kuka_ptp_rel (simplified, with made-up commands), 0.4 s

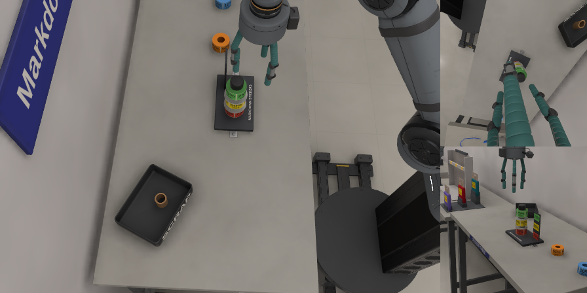R joints -25 66 35 91 -17 63 146, 509 -193 1062, 0 0 -100, 40 92 0, 80. Torso joints 875. Camera 580 433 1902, 1 -44 -90, -100 -5 2

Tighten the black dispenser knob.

END
